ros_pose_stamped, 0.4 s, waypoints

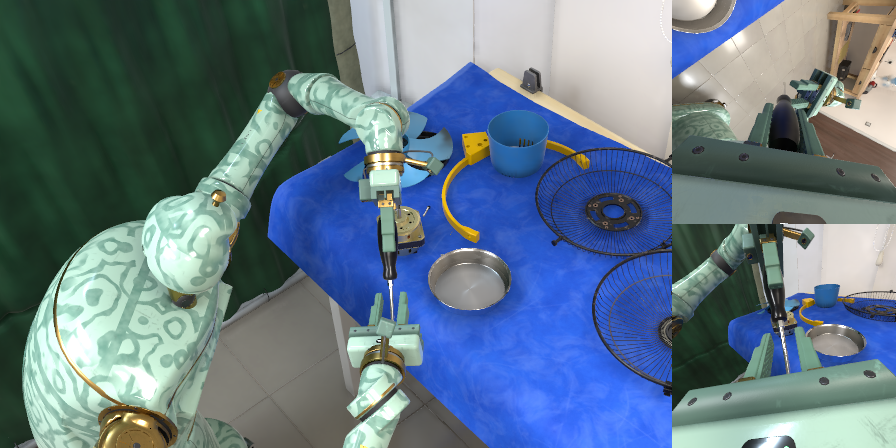R 569 68 147, -1 100 -7, 99 2 11, 30. L 561 150 192, 8 -76 -64, 7 -64 77, 29. Camera 741 -851 1253, -18 69 -70, 98 14 -12
right_pose: {position: {x: 0.5693, y: 0.0677, z: 0.1471}, orientation: {x: -0.484, y: -0.548, z: -0.506, w: 0.459}}
right_gripper: {position: 0.0296}
left_pose: {position: {x: 0.5613, y: 0.1504, z: 0.1924}, orientation: {x: 0.905, y: 0.052, z: 0.023, w: 0.422}}
left_gripper: {position: 0.0290}

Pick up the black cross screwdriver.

right_pose: {position: {x: 0.5692, y: 0.0431, z: 0.1532}, orientation: {x: -0.482, y: -0.543, z: -0.509, w: 0.462}}
left_pose: {position: {x: 0.5608, y: 0.1594, z: 0.2062}, orientation: {x: 0.914, y: 0.052, z: 0.023, w: 0.402}}
left_gripper: {position: 0.0000}
